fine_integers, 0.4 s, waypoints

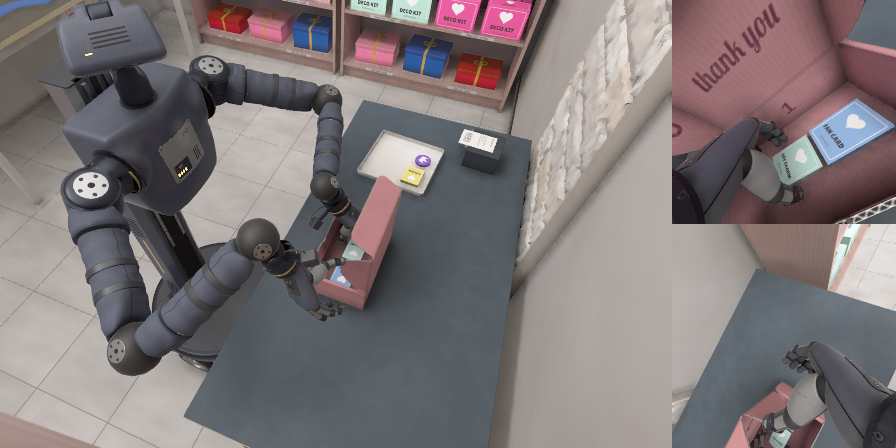R 602 -183 251, 47 69 -56, 23 -71 -67, 81, tips 15 -1 124, 21 95 125, 4 95 125, -13 94 122, -28 95 107. L 566 73 20, 2 0 -100, -100 2 -2, 70, tips 15 -4 125, 24 -89 125, 6 -89 126, -10 -41 65, -22 -41 58. Base. Camera 733 -561 987, -21 57 -80, 93 36 1
60216,-18320,25107,-22500,-370,-6903,8062,1525,-80,12427,2113,9462,12506,357,9502,12526,-1282,9422,12194,-2765,9532,10690,56568,7287,2011,-21932,22279,-258,6968,1474,-444,12463,2352,-8893,12544,640,-8933,12572,-963,-4057,6505,-2197,-4053,5804,0,0,0

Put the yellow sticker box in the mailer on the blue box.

60204,-18310,25108,-22502,-370,-6903,8049,1550,-99,12436,2113,9376,12478,357,9485,12525,-1306,9350,12167,-2761,9528,10703,56568,7303,9252,-21931,22272,-263,6955,1462,-483,12465,2345,-8827,12530,635,-8954,12574,-962,-4054,6561,-2096,-3952,5954,-1,0,0
